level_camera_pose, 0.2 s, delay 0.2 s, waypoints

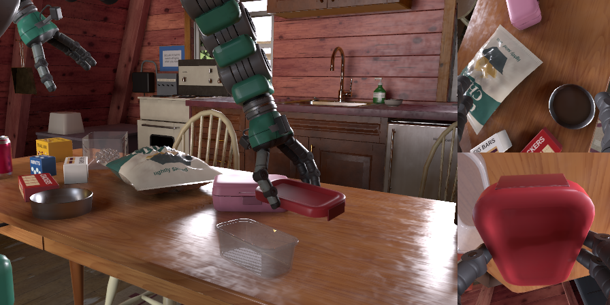R 117 203 764, 37 90 -22, 72 -13 68, 86, tips 0 -51 146, 12 53 147, -12 52 147. L -368 -6 1024, 55 82 14, -29 35 -89, 126, tips 0 75 145, 12 -74 147, -12 -74 147. Camera 321, 0 17 99, 100 -1 0
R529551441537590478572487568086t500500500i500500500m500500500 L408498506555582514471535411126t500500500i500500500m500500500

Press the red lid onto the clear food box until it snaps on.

R508553432538586466579489560071t500524498i500481500m500479499 L408498506556582514471535411126
